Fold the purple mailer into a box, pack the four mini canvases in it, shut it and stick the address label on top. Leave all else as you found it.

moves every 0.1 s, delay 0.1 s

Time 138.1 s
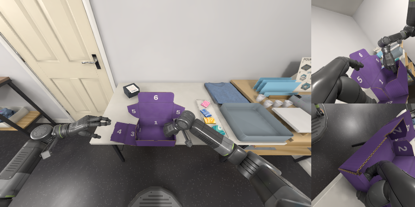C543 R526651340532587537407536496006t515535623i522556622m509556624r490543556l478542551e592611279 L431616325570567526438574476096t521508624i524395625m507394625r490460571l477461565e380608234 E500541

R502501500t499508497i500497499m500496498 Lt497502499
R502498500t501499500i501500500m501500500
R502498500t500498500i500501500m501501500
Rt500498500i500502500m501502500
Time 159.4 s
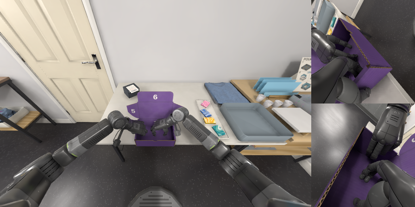C543 R505653341499600501400499510045t515518624i524577625m506578625r490540566l478539559e578615283 L471649340485593534401483502016t516466623i523435623m506436621r489453561l479459551e397608276 E500541

Rt500499501 L500496501500500504500
Rt499498501i500503501m500501501 L500496501
hold
L501496501500499499500t502468484i498510497m500509496r500501499
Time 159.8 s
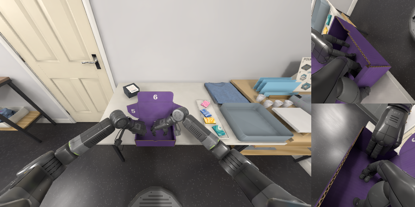C543 R505653341500600500400500510045t515518624i524577625m506578625r490540566l478539559e578615283 L470649340480592535402478503008t517464623i523440623m505442621r489454560l479459551e399607277 E500541

Rt499497500
hold
hold
Rt499496501i499504500 L501496500500500496500t502468483
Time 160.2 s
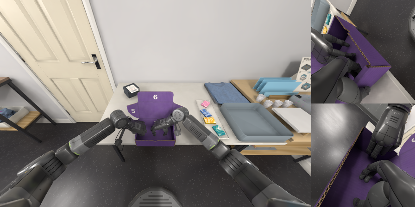C543 R505653341499600501401499510045t515517624i524577626m506577625r490540566l478539559e578615283 L470649340480592535403478502006t517464623i523442623m506443621r489453560l479459551e399607278 E500541

L500497500499500491500
L499497499499499488500i499507497m500506497
L499498500499499487500t502466482i499505498
Rt499495500 L498500500499499486500m500503498r500502499
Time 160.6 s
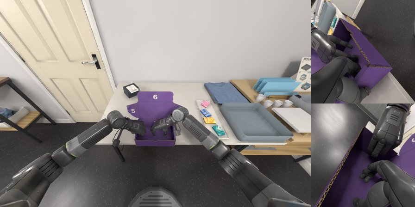C543 R505653341500600501401500510046t515518624i523580625m506577625r490540566l478539559e578615283 L471649340489593535401487503006t516466624i522444622m506446620r489452561l479459551e397608276 E500541

Ri501501500m501502500 L497501500499499485500t502463481i500502499m500502499
Rt499494500i501500500 Lm500501500r501502499
L497502501499498497500t502462481i500499500
Rt499493501i501499500 L498503501498498501500t502461480i500499501
